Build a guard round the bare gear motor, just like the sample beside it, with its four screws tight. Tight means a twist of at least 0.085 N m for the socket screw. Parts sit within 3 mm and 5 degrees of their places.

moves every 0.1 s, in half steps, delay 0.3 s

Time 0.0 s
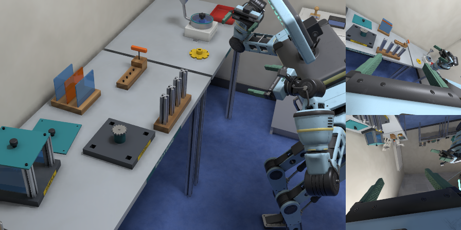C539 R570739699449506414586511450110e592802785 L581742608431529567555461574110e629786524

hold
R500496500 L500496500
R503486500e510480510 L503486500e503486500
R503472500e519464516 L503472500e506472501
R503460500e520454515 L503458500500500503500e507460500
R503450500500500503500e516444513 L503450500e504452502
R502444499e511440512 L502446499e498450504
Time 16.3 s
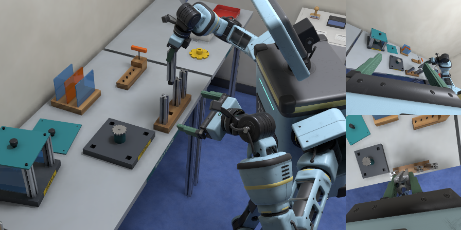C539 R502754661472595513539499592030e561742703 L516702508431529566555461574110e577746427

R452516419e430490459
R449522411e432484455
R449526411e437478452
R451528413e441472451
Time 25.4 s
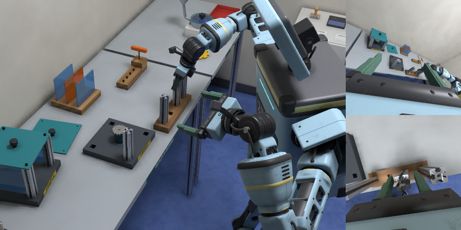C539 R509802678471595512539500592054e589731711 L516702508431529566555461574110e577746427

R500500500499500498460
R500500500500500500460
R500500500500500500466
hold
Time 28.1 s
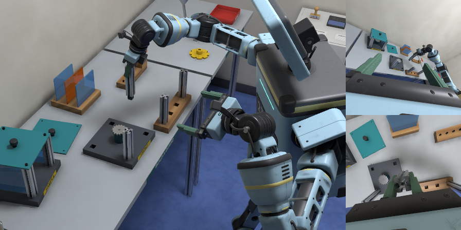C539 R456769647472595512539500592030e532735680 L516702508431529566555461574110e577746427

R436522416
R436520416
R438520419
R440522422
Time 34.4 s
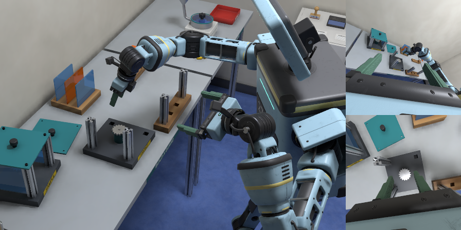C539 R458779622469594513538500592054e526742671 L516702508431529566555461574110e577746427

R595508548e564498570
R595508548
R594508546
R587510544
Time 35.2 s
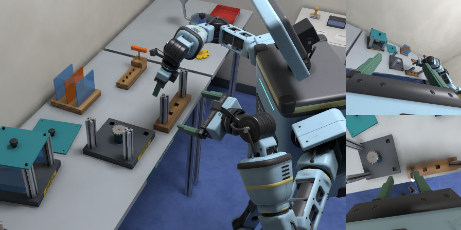C539 R495782641470595512538500592054e554740699 L516702508431529566555461574110e576746427

R504510502
hold
hold
hold
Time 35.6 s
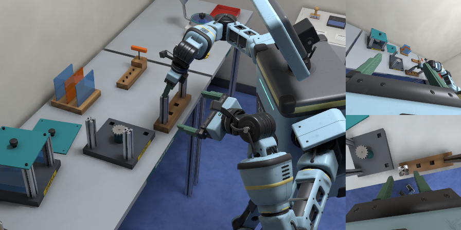C539 R500786644470595512538500592054e559740702 L516702508431529566555461574110e576746427

R497506500
R496512501
R492522503
R491532504
R489540505
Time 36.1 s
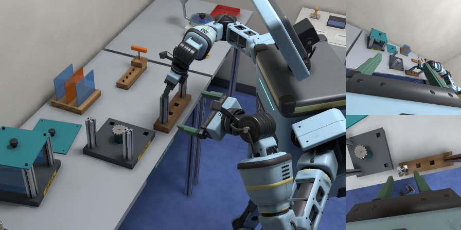C539 R500788644471595512538500592054e558741701 L516702508431529566555461574110e576746427

R486544505
R487542506
R489536505
R492526503
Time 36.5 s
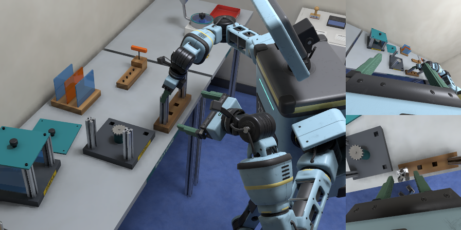C539 R497796645471595512538500592054e558743701 L516702508431529566555461574110e576746427

R497516502
R498508501
R498502501
hold
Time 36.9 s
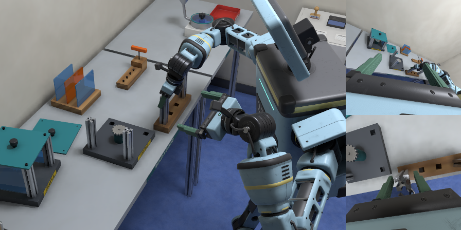C539 R496802646471595512538500592054e558745701 L516702508431529566555461574110e576746427

R500498500500500500460
R500500500500500500460
R500500500500500500460
R500500500500500500470
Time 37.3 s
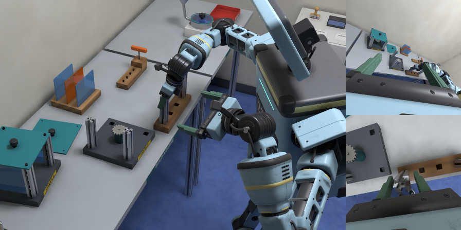C539 R495802646471595512538500592044e558745701 L516702508431529566555461574110e576746427

hold
hold
R500486500
R500470500
R497442500
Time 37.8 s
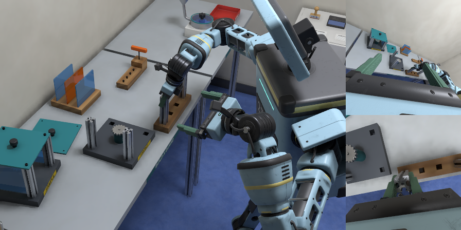C539 R495802646471595512538500592030e558745701 L516702508431529566555461574110e576746427

R495426496e490474497
R483430483
R467452467
R449488448
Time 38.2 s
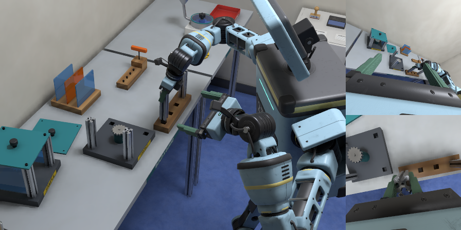C539 R494789645470595512538500592030e557742701 L516702508431529566555461574110e577746427

R435514436
R439530438
R449534448
R466528465501498502500
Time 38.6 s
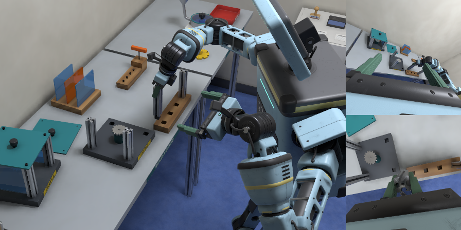C539 R485787636471595512538500592030e544744692 L516702508431529566555461574110e577746427

R482520481
R495510493
hold
hold
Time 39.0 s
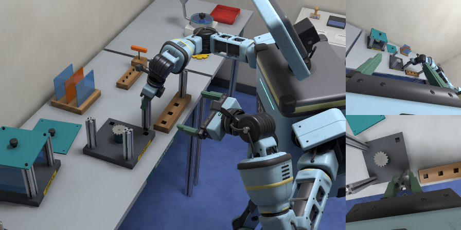C539 R477793627471595512538500593030e537748684 L516702508431529566555461574110e577746427

R500500500
hold
R500504500
R500506500
R500510500
R500510500
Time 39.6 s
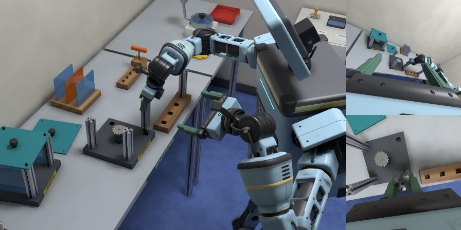C539 R477793627471595512538500593030e537748684 L516702508431529566555461574110e577746427

R500510500
R500510500
R500510500
R500510500
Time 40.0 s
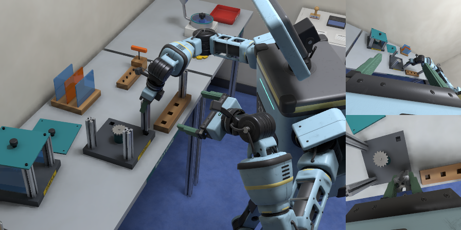C539 R477796627471595512538500593030e537749684 L516702508431529566555461574110e577746427

R500510500
R500512500
R500510500
R500510500
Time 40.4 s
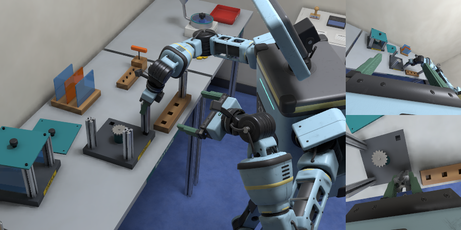C539 R477798627471595512538500593030e537750683 L516702508431529566555461574110e577746427

R500510500
R500510500
R500510500
R500510500
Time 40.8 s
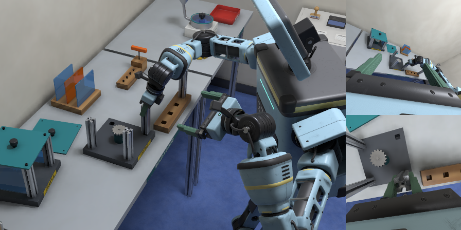C539 R477800627471595512538500593030e537751683 L516702508431529566555461574110e577746427

R500510500
R500508500
Re500496503
R500500500
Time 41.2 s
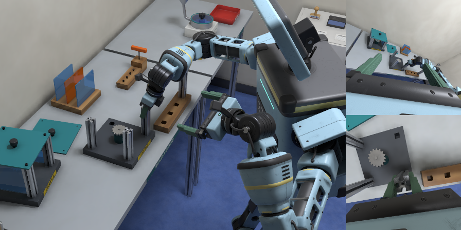C539 R477802627471595512538500593030e537752683 L516702508431529566555461574110e577746427

hold
hold
hold
hold
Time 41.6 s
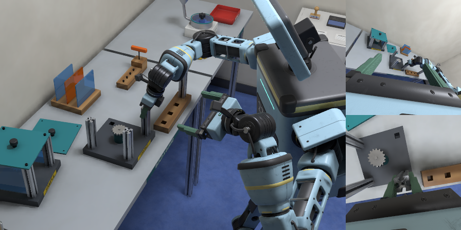C539 R477802627471595512538500593030e537751683 L516703508431529566555461574110e577746427

hold
R498500501500500500518
L500500500
hold
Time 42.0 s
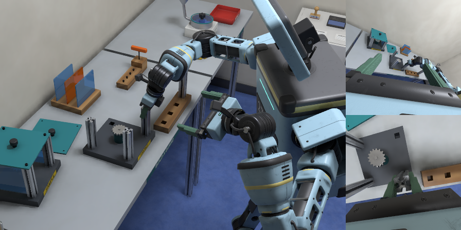C539 R477802627471595512538500593030e537751684 L516702508431529566555461574110e577746427

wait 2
R500490500
R500474500
R500446500
R501424502
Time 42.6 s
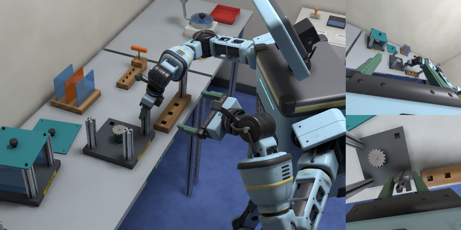C539 R477802627471595512538500593048e537751684 L516702508431529566555461574110e577746427

R506414508
R513418518500500500506
R526442540
R541470562
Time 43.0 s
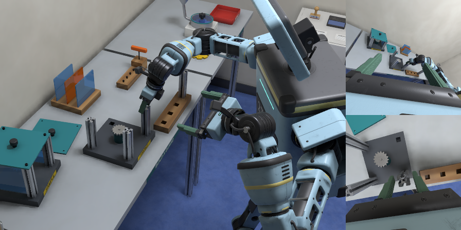C539 R477789628470595512538500593048e537746684 L516702508431529566555461574110e577746427

R554490580
R561500587
R562504591499502498500
R562504591
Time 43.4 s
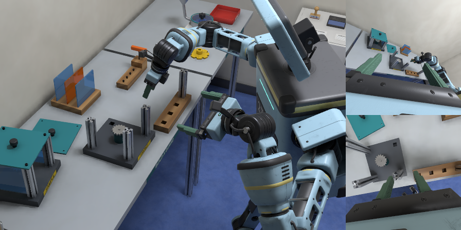C539 R484779638470595512537500593054e547741694 L516702508431529566555461574110e577746427

R562504591
R563506590
R563504590
R562504591
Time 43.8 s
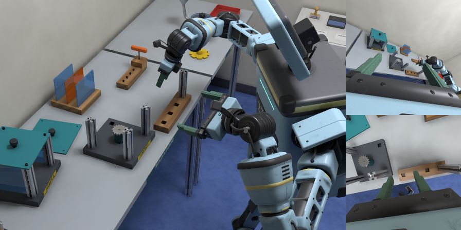C539 R497779657471595512538500592054e570736707 L516702508431529566555461574110e577746427

R561506589
R558508586e601468497
R549514573
R540522557500502500500
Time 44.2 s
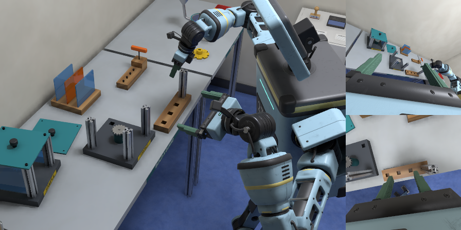C539 R510781677471595512538500592054e595726711 L516702508431529566555461574110e577746427

R524526534
R510520515
R502512503
hold
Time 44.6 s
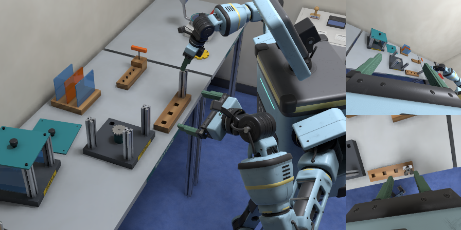C539 R520784691471595512539501592054e608722709 L516702508431529566555461574110e577746428

R500500500
hold
hold
R498504501
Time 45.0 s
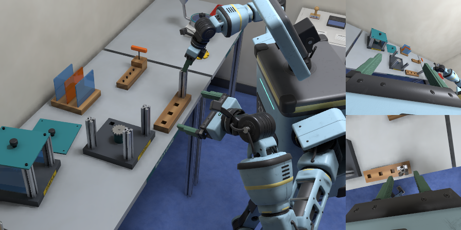C539 R521786692471595512539500592054e609722709 L516702508431529566555461574110e577746427

R496510501
R494522502
R491532504
R487540506
R485544506
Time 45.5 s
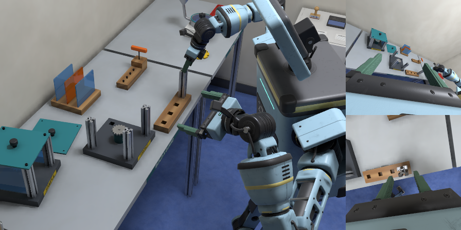C539 R520789692471595512539500592054e608722710 L516702508431529566555461574110e577746427

R488544504
R489538505
R492526503
R497516502
